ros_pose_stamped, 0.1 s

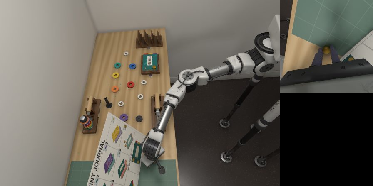R 695 481 18, 1 -1 -100, 63 78 0, 25. Base. Camera 606 703 1008, 20 -52 -83, -97 -20 -12
pose: {position: {x: 0.6945, y: 0.4814, z: 0.0178}, orientation: {x: 0.331, y: 0.943, z: -0.005, w: 0.007}}
gripper: {position: 0.0250}
base: {forward: 0.0000, left: 0.0000, turn_left: 0.000}

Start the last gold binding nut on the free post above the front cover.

pose: {position: {x: 0.6966, y: 0.4784, z: 0.0310}, orientation: {x: 0.319, y: 0.948, z: -0.006, w: 0.005}}
gripper: {position: 0.0106}
base: {forward: -0.0001, left: -0.0002, turn_left: 0.000}
